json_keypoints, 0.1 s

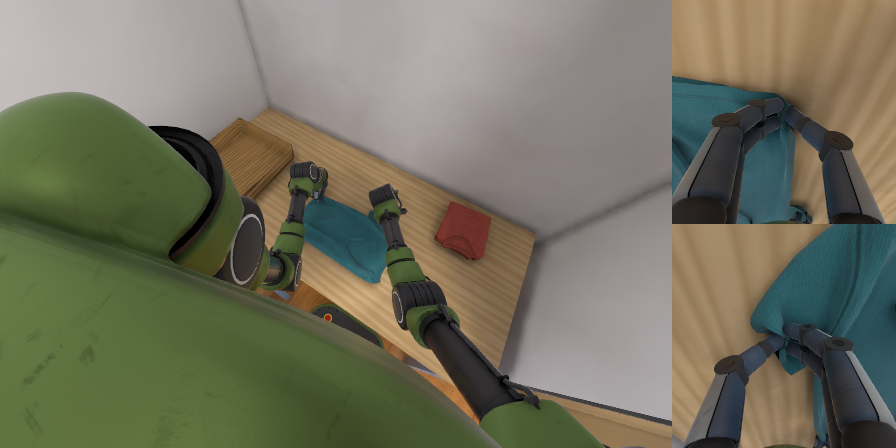R 581 131 18, 0 0 -100, -100 2 0, 0, tips 0 -8 146, 12 7 147, -12 7 147. L 522 405 19, 1 0 -100, 100 -2 1, 2, tips 0 9 147, 12 -10 147, -12 -10 147. Base. Camera 84 35 856, 38 25 -89, 55 -84 0
{"right": {"points": [580.3, 131.1, 137.9, 590.5, 131.1, 17.9, 570.5, 131.4, 17.9], "thumb": [0.0, -8.3, 146.2], "index": [11.5, 6.9, 146.6], "middle": [-11.5, 7.0, 146.7]}, "left": {"points": [520.9, 404.9, 138.5, 532.7, 404.6, 18.6, 510.6, 405.0, 18.4], "thumb": [0.0, 9.2, 147.1], "index": [11.5, -9.7, 147.0], "middle": [-11.5, -10.2, 147.1]}, "base": [0.0, 0.0, 0.000]}

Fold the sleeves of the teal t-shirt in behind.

{"right": {"points": [580.4, 130.8, 134.3, 590.5, 130.4, 14.4, 570.5, 130.7, 14.3], "thumb": [0.0, -1.3, 145.2], "index": [11.5, 2.5, 146.5], "middle": [-11.5, 2.6, 146.6]}, "left": {"points": [520.4, 405.0, 133.5, 530.9, 404.5, 13.5, 510.7, 404.9, 13.5], "thumb": [0.0, 4.2, 145.1], "index": [11.5, -8.7, 146.0], "middle": [-11.5, -8.2, 146.1]}, "base": [0.0, -0.2, 0.000]}
